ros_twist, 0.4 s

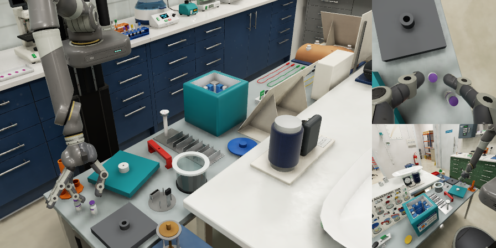R 606 -305 90, 44 -11 -89, -17 -98 3, 31, tips 0 -28 176, 30 125 157, 0 26 178, -30 125 157. Camera 1503 -564 868, -68 52 -52, 62 78 -4

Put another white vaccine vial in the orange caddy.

twist: {linear: {x: 0.003, y: 0.002, z: -0.068}, angular: {x: 0.00, y: 0.00, z: 0.00}}
gripper: {position: 0.023}
thumb: {thumb_x: 0.000, thumb_y: 0.015, thumb_z: 0.000}
index: {index_x: 0.000, index_y: 0.000, index_z: 0.000}
middle: {middle_x: 0.000, middle_y: -0.022, middle_z: -0.001}
ring: {ring_x: 0.000, ring_y: 0.000, ring_z: 0.000}
